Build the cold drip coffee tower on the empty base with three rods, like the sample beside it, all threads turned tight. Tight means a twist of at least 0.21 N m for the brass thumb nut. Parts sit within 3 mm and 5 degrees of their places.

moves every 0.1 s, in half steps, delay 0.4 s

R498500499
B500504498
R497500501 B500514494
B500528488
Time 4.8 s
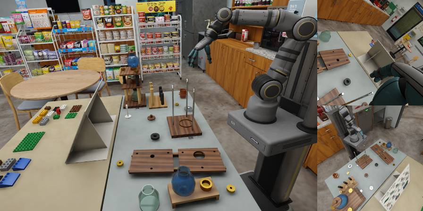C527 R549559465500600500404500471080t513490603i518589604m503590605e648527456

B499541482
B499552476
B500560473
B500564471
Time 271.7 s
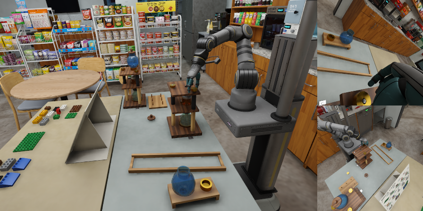C527 R540589457500600501431501428034t512506604i512568605m506537562e616538526

R470500496t499512500
R465500509t497511500
R467500520t494509500
R472502531t490506500
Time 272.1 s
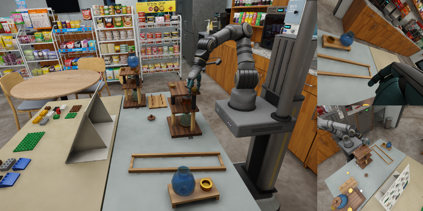C527 R540589452500600500431501428036t515504604i512568605m506537562e614535523

R484502535t488500500e497514520
R496502535t489494500
R510502527t492490500
R519502519t495488500
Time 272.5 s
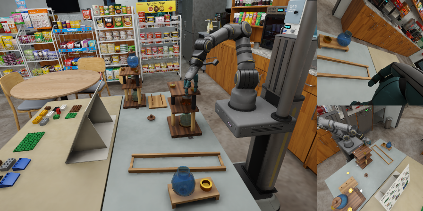C527 R535589452500600500430500428021t520519604i512568605m506537562e612535522

R528502506t499488501
R529502495t502489501
R529500483t505492501
R522500474t507495501
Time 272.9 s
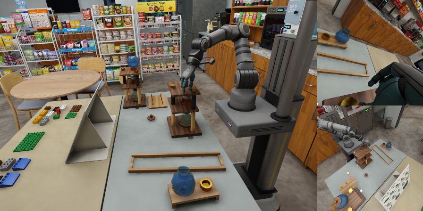C527 R534589457500600500431500428021t507519603i512568605m506537562e613537526

R513500469t509499501
R502500469t510503501
R488500474t509507500
R478500484t507510500
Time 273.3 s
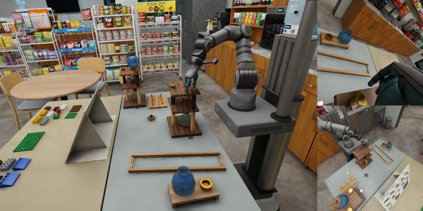C527 R539589457500600500431500428035t504505604i512568605m506537562e616537526

R470500496t504511500
R466500507t500511500
R468500518t496510500
R471500528t494508500
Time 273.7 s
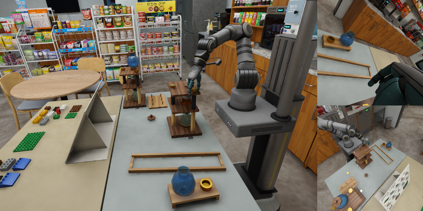C527 R540589452500600500431500428038t515502604i512568605m506537562e614535523

R477500536
R482500545t488499500
R494502549t485493501
R506504549t483487502
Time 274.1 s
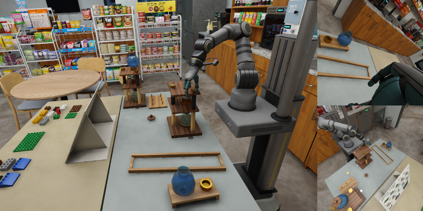C527 R536589452500600500430500428029t525510604i512568605m506537562e612535522

R526506541t482481503e530528534
R543502522t487482501
R546500501t499494500
R537500490t504500500
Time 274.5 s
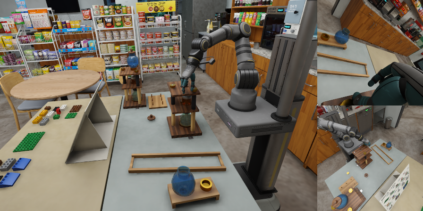C527 R533589458500600500430500428013t520526602i512568605m506537562e614537525

R524500487t506502500
Rt504502500
hold
hold
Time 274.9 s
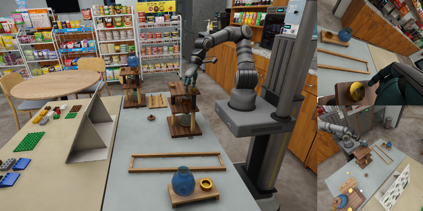C527 R540589461500600500431500428032t507508604i512568605m506537562e619540529

hold
Rt500505500i500495500
hold
Rt500505500i500495500
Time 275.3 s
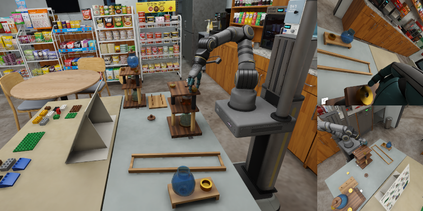C527 R542589460500600500431500428030t512510604i512568605m506537562e620540529

Rt500504500i500495500
Rt500504500i500494500
Ri500494500
Rt500504500i500494500
Ri500494500
Rt500504500i500499499
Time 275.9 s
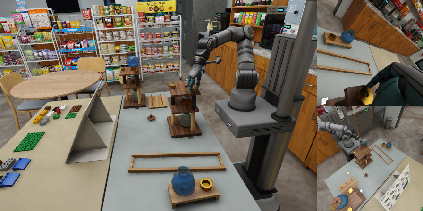C527 R542589460500600500431500428021t512516604i512562605m506537562e620540529

Ri501493498
Rt502516496i503482494m500500498
Rt503526491i505472489m500500497
R499500502500508500500t503529489i505470487
R499500502500520500500t504529489i506470487m500500497
R499500502500532500500m500500497
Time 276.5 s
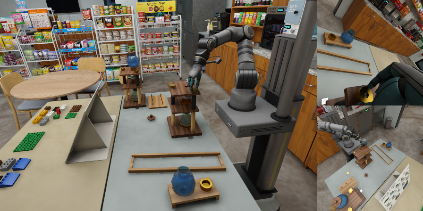C527 R542589460500600500431500428014t512520604i513556605m506537561e620540529

R500500500500540500500i505470486
R497500501498544499500m500500497
R497500503498546499500
R499500504500542500500
R499500504500532500500t509529488m500500498
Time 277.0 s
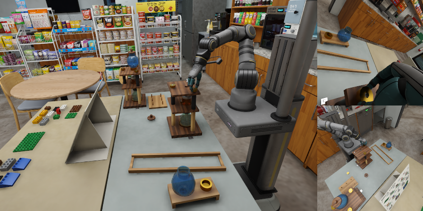C527 R542589460500600500423500436012t510521604i512556605m506537557e623537525

R499500504500524500500
R499500504500518500500t511529489m500501498
R499500504500518500500
R499500504500516500500
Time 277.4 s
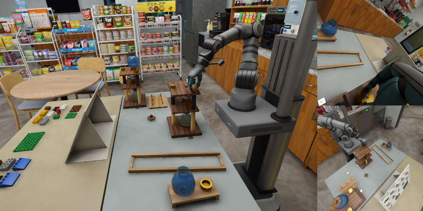C527 R542589459500600500411500455012t508521604i513556605m506537555e628534518

R499500504500516500500t512529489i505471487
R499498504501516498500
R499500504501518498500
R499500504500518500500t513529488
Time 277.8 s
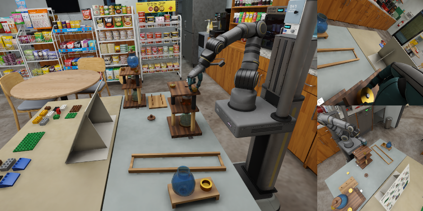C527 R542589459500600500406500465013t507521604i513556605m506538553e630533516

R499500504500518500500
R499498504500516500500
R499500502500496500500
R499500502500492500500t514530488
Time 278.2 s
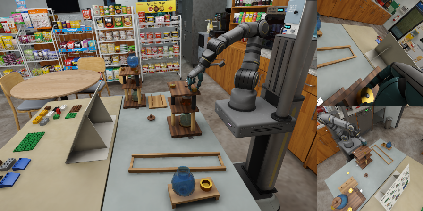C527 R542589459500600500404500472013t508521604i513556605m506538553e631532513

hold
hold
hold
Rt509520494i502480493
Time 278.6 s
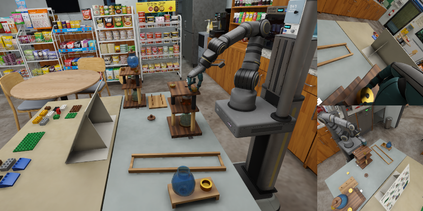C527 R542589459500600500403500476013t508521604i513556605m506538553e631532513

Rt502505499i500495499
Rt500499500i500501500
Rt501499500i501501500
Rt501498500i500501500
Rt501498500i500502500
Rt502494500i500506500m500499502
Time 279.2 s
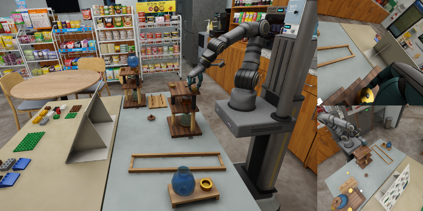C527 R542589459500600500404500473015t508520604i513557606m506538553e631532513

Rt502491500i500511499m500499505
Rt503493500i500508499m500498506
Ri500504500m500499506
Rt502499500m499500505
hold
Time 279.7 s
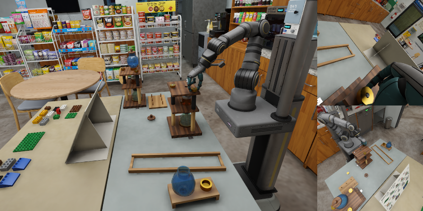C527 R542589460500600500403500474021t510516604i513562606m506537554e631532513

R498494499
R497474501
R498456506500502500500
R497452516500506500500
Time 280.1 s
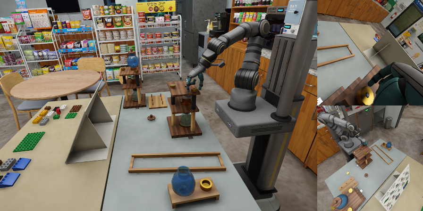C527 R542589460500600500403500474029t512510604i513568605m505536561e631532513

R494458530500512500500
R489474549500520500500
R486484569500530500500
R481492591500538500500e525506494
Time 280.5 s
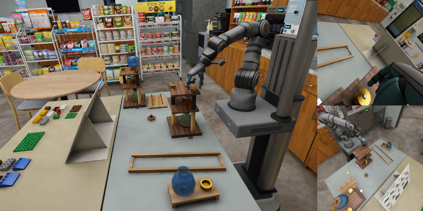C527 R542585460500600500403500475029t513510604i513568606m505536562e632532513

R480494605500544500500e524504492
R477496613501546498500e520502486
R479496615501548498500e516498478
R479498615503548499500e509494474
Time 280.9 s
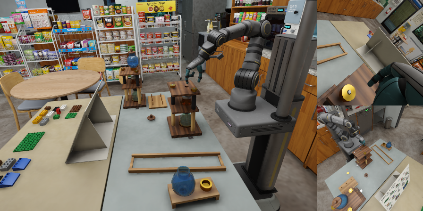C527 R541581468500600499401499486029t513510604i513568606m505536562e635533513

R480502612502548501500
R480508605502544501500
R481518597500542500500
R483534591500538500500
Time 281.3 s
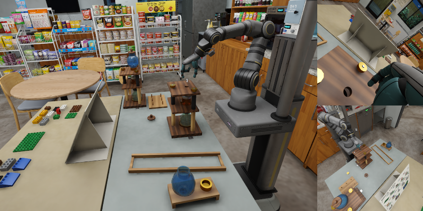C527 R537580486500600499401500512029t513510604i513568606m505536562e638533510

R483550590500538500500
R483572590502536501500
R481588589502538501500
R481600589503538499500
